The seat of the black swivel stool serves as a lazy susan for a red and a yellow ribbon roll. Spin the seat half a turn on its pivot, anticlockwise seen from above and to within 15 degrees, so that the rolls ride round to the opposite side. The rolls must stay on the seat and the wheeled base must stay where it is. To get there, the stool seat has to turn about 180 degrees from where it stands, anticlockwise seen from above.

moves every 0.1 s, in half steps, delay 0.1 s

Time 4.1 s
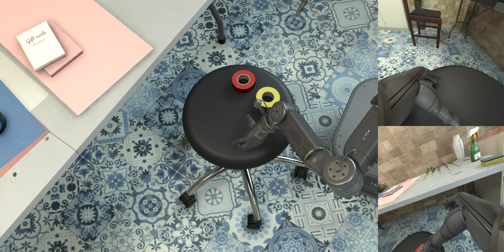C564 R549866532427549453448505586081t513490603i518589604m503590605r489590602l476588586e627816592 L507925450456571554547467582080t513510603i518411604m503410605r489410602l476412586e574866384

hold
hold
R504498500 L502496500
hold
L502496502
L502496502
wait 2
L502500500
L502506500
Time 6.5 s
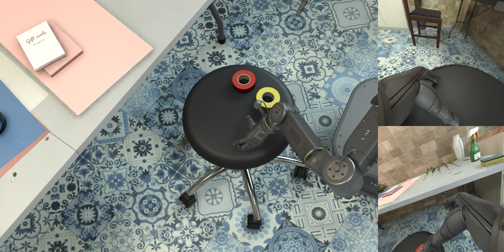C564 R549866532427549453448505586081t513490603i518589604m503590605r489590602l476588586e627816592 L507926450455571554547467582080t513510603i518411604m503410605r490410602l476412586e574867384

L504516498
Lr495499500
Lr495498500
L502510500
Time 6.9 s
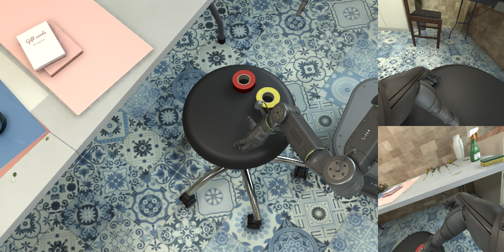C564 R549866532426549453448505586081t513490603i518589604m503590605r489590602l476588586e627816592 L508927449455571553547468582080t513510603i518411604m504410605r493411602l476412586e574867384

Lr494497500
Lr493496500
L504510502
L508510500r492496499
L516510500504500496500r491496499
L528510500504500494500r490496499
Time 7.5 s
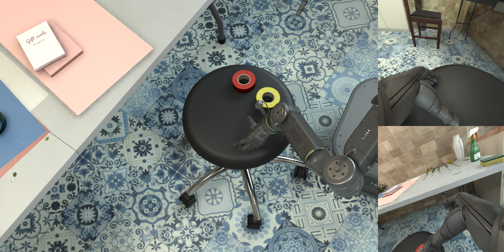C564 R549866533427549453448505586081t513490603i518589604m503590605r489590602l476588586e627816592 L508927449455572553547469583080t513510603i518411604m504410605r494411603l476412586e574867384

L542510504504502492500
L552510507504504492500r489495499
L564510513504508490500r488495499
L576510519504510488500
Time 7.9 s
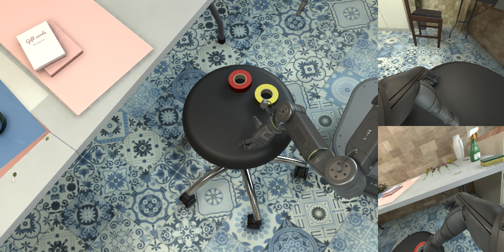C564 R549866532427549453448505586081t513490603i518589604m503590605r489590602l476588586e627816592 L514927450457573553547468582080t513510603i518411604m504410605r493411602l476412586e576865383

L586510531504514486500r487495498
L590510541506518486500
L587510551508524486500r486496498
L585510559510528488500r486497499
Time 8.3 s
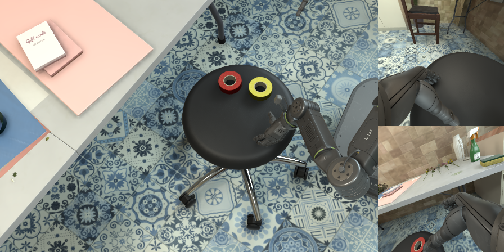C564 R549866532427549453448505586081t513490603i518589604m503590605r489590602l476588586e627816592 L529927455466575557553465578080t513510603i518411604m504410605r492408601l476412586e577864381

L579510569510530488500r486499500
L571510575512530490500r486501501
L561510583512532490500r485502501
L551512589514532492500r486503501
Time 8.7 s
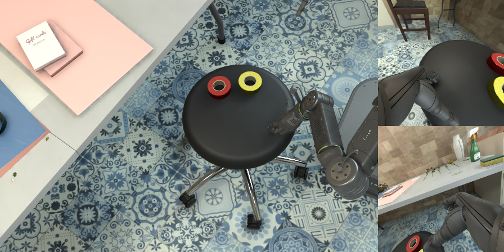C564 R549866532427549453448505586081t513490603i518589604m503590605r489590602l476588586e627816592 L542926466479575563564462567080t513510603i518411604m503410605r490406601l476412586e575868383

L539512592514532494500r486503501
L529514596514532496500
L517514596514530496500r488499500
L507514596514528498500r488496499e469550556
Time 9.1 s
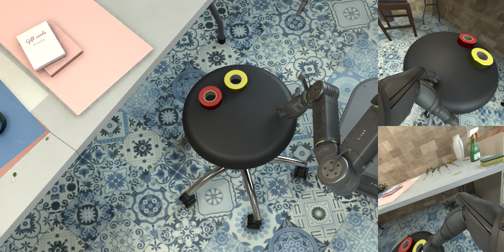C564 R549866532426549453449505586081t513490603i518589604m503590605r489590602l476588586e627816592 L548926481492572568575459553080t513510603i518411604m503410605r489414603l476412586e571878391

L493514596512524500500r488494498
L483514596510520500500r488493498
L469516592506516502500r488492497
L459516588504512502500r488490497
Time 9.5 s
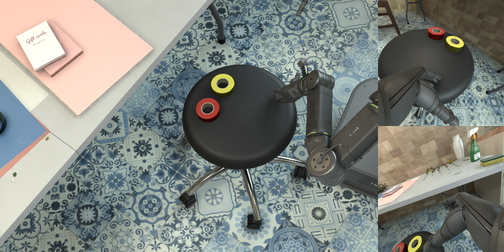C564 R549866532426549453449505586081t513490603i518589604m503590605r489590602l476588586e627816592 L546926497500570572582459540080t513511603i518411604m503410605r488415603l476412586e565885402

L447516581502506504500r489489497
L439516575502502504500r489487496
L429518567500500506500r489486496
L421518559498498506500r489484495e473506568
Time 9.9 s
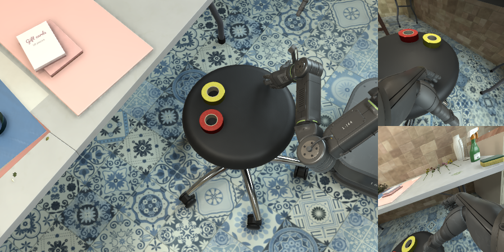C564 R550866532426549453449505586081t513490603i518589604m503590605r489590602l476588586e627816592 L538926509500570571585463537080t513511603i518411604m503410605r488417604l476412586e561889412

L416518547496494506500r490483494e469488562
L416518535494492506500r490482494e473486552
L424518523496492504500r489481493e482490542
L436518513496494504500r489481493
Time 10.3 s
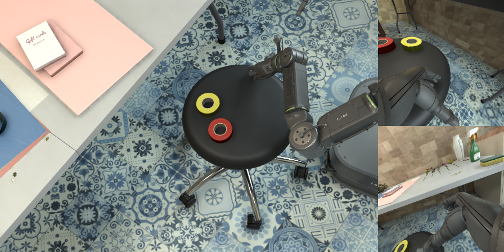C564 R549866533426549453449505586081t513490603i518589604m503590605r489590602l476588586e627816592 L523927519494572569586470540080t513511603i518411604m503410605r490414603l476412586e555888424

L454516506r487484493
L468516500
L482512498500498498500r486491495
L492512498r486496497
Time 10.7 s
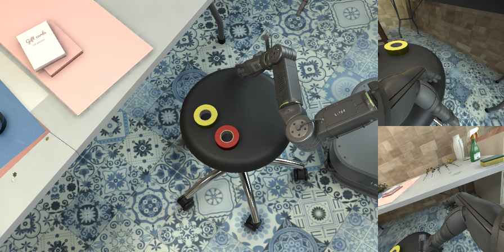C564 R549866532427549453448505586081t513490603i518589604m503590605r489590602l476588586e627816592 L515928520490574567587473542080t513511603i518411604m503410605r491398598l476412586e553887427

Lr485499499
Lr485502500
Lr486504501
Lr486506502
Lr487508503
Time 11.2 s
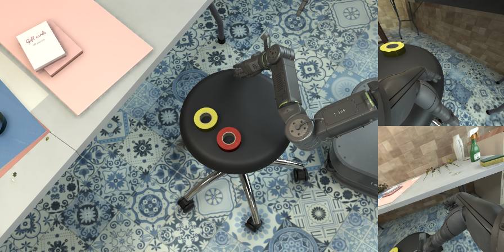C564 R549866532427549453448505586081t513490603i518589604m503590605r489590602l476588586e627816592 L514928520490574566587474542080t513511603i518411604m503410605r490397597l476412586e553887427

Lr487510504
L502512498r488512504
R498502498
Lr490513504
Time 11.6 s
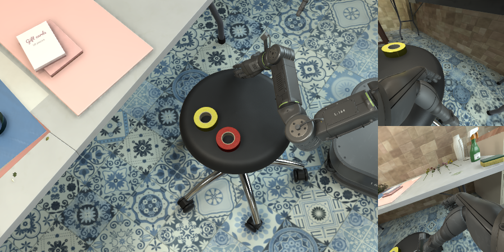C564 R549866532427549453448505586081t513490603i518589604m503590605r489590602l476588586e627816592 L514928520489574566587475543080t513511603i518411604m503410605r488402599l476412586e553887427

Lr491513504
Lr492514504
Lr492514504
Lr493514504
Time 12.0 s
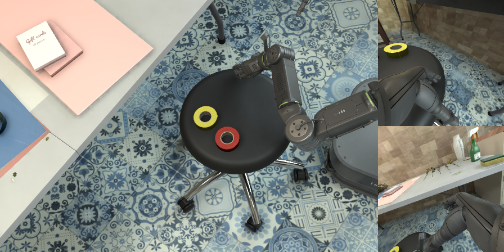C564 R549866532427549453448505586081t513490603i518589604m503590605r489590602l476588586e627816592 L514927519489575565587475543080t513510603i518411604m503410605r487406600l476412586e553887427

Lr494513504
Lr494512503
Lr494509502
Lr494505502
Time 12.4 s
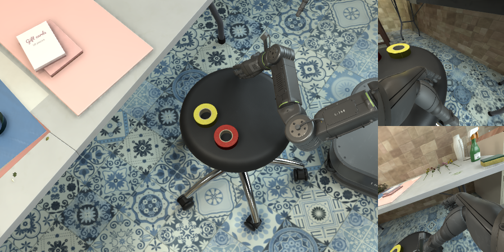C564 R549866532427549453448505586081t513490603i518589604m503590605r489590602l476588586e627816592 L514927519489575566587475543080t513510603i518411604m503410605r488416603l476412586e553887427

Lr494503501
Lr494499501
Lr494497500
L504514504r494496500
L504514508r494494499
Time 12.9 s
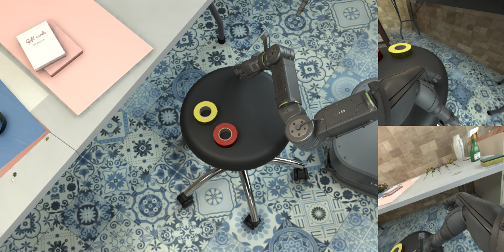C564 R549866532426549453448505586081t513490603i518589604m503590605r489590602l476588586e627816592 L514927519489574566587474543080t513511603i518411604m503410605r488419604l476412586e553887427

L504514514r495492499
L506514520r495491498
R500500502 L506514524r495492498
L508514524
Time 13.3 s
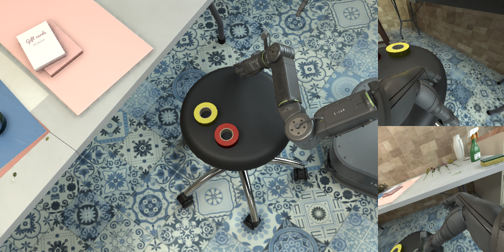C564 R549866532427549453448505586081t513490603i518589604m503590605r489590602l476588586e627816592 L514928521489575566586474543080t513511603i518411604m503410605r489409602l476412586e553887428

L506514522e496498518
L500512516e494492514
L492512510r494505503e492488508
L484512506r494507503e494492504
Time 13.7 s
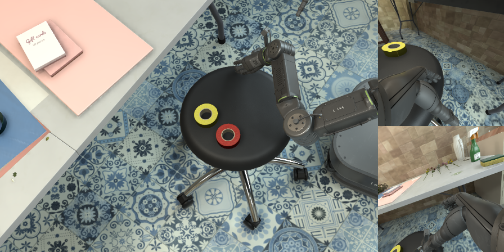C564 R549866532426549453448505586081t513490603i518589604m503590605r489590602l476588586e627816592 L514928524489575566586475543080t513511603i518411604m503410605r489403599l476412586e552886431

L480512500r494509504
L478512498
L482512498504500494500r494510504
L486512500r494508503
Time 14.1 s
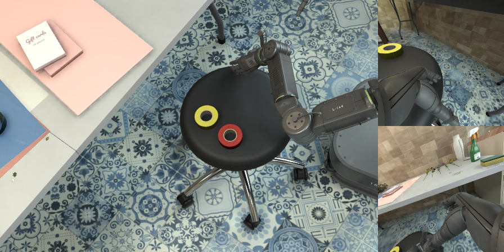C564 R549866532426549453448505586081t513490603i518589604m503590605r489590602l476588586e627816592 L510928524489574566586474543080t513510603i518411604m503410605r490410603l476412586e551884432

L490512500r493506501
Lr493502500
hold
Lr493497499
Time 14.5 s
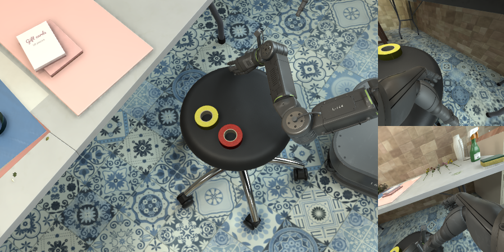C564 R549866532427549453448505586081t513490603i518589604m503590605r489590602l476588586e627816592 L509928524490574566586474543080t513511603i518411604m503410605r490416603l476412586e551884432

Lr493496499
Lr493495499
Lr493494499
L502502500
L502488500504500498500r492493499
L504458498508504500500r492492498
L508418492516508502500r494492498
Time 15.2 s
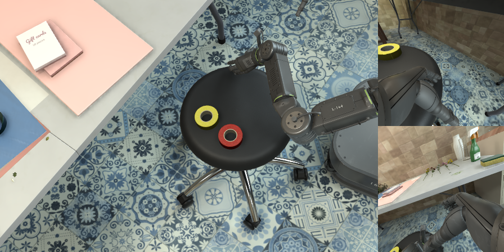C564 R549866533427549453448505586081t513490603i518589604m503590605r489590602l476588586e627816592 L509927524490574567586473543080t513511603i518411604m503410605r487412603l476412586e551884432

L516384486522514506500r501497499
L526374480526516508500r505501500
L528386478524516508500r505503501
L526416480520512506500
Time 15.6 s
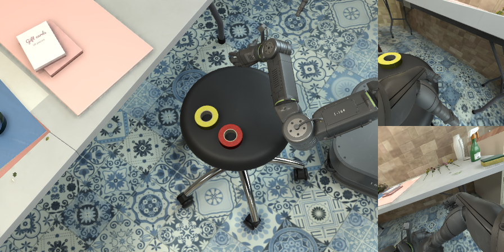C564 R549866532427549453448505585081t513490603i518589604m503590605r489590602l476588586e627816592 L512908522493565576590471533080t513511603i518411604m503410605r487408602l476412586e551879424

L518448486512510504500
Lr501501500
L506490498
L504498500502500500500
